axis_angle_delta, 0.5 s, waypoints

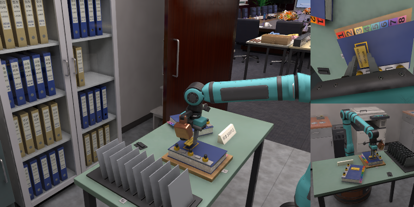R 484 222 85, 5 -1 -100, -97 -24 -5, 29. Base. Camera -248 1011 695, 72 -58 -38, -62 -78 0

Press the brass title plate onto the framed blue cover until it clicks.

position: -0.1 -0.2 -1.0; rotation: 0.15 -0.85 0.51 0.4; gripper: 0.0
base: 0.0 0.0 0.0
